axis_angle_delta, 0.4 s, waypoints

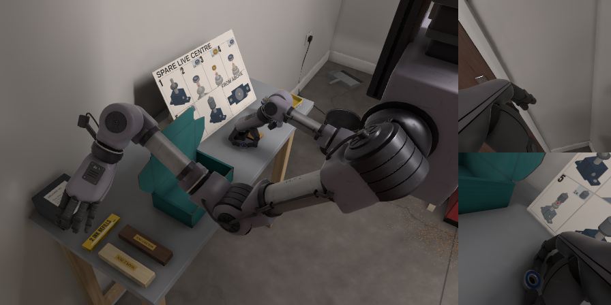R 493 -194 -4, -5 13 -99, 94 33 0, 13, tips 16 25 107, 22 64 109, 5 43 74, -11 40 66, -27 38 59. L 583 423 252, 29 5 -96, 19 -98 0, 96, tips 15 12 123, 26 -105 124, 5 -106 125, -16 -106 122, -40 -102 103. Base. Camera 48 726 945, 34 -63 -69, -85 -52 5

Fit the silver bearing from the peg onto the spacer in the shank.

right position: -0.2 0.0 0.3; rotation: -0.15 0.95 0.29 0.1; gripper: 0.0; thumb: 0.0 0.4 0.0; index: 0.0 -0.3 -0.1; middle: 0.0 0.0 -0.4; ring: 0.0 0.0 -0.4; little: 0.0 0.0 -0.4
left position: 0.0 0.0 0.0
